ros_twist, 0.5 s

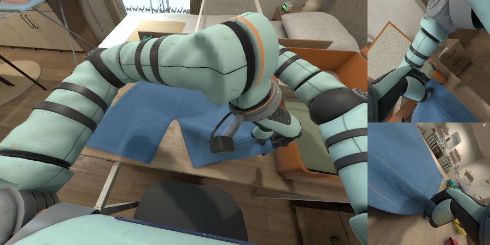R 667 -61 12, 18 4 -98, 12 99 6, 2, tips 14 39 98, 17 53 103, 4 55 102. L 285 -132 170, 0 -12 -99, 1 99 -12, 0, tips 12 -40 101, 18 -50 105, 2 -49 104. Base. Head 9 49. Camera 170 11 420, 49 10 -87, 15 -99 -3

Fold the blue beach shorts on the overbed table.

right_twist: {linear: {x: 0.000, y: 0.006, z: 0.001}, angular: {x: 0.00, y: 0.00, z: 0.00}}
right_gripper: {position: 0.042}
right_thumb: {thumb_x: -0.006, thumb_y: -0.065, thumb_z: 0.014}
right_index: {index_x: 0.003, index_y: 0.038, index_z: 0.008}
right_middle: {middle_x: 0.000, middle_y: 0.013, middle_z: 0.005}
left_twist: {linear: {x: -0.001, y: 0.000, z: 0.000}, angular: {x: 0.00, y: 0.00, z: 0.00}}
left_gripper: {position: 0.000}
left_thumb: {thumb_x: 0.000, thumb_y: 0.000, thumb_z: 0.000}
left_index: {index_x: 0.000, index_y: 0.000, index_z: 0.000}
left_middle: {middle_x: 0.000, middle_y: 0.000, middle_z: 0.000}
cmd_vel: {linear: {x: 0.000, y: 0.000}, angular: {z: 0.000}}
head: {pan: 0.00, tilt: 0.00}
